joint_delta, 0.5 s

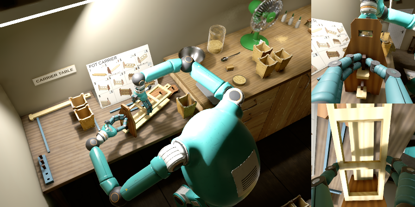R joints 125 29 -76 80 100 -94 -107, 487 68 125, 1 -3 -100, -99 -11 0, 106, tips 0 -64 145, 12 59 147, -12 59 147. L joints 33 59 7 103 136 -68 22, 477 214 149, 15 -98 -8, -99 -15 0, 8, tips 0 14 145, 12 -11 147, -12 -11 147. Torso joints 392. Base. Camera -416 754 1443, 49 -44 -75, -68 -73 -2

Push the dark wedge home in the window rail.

R500499499499500500499485t500539499i500473500m500470500 L528517503496507500530511t500505500i500494500m500494500 B500500500
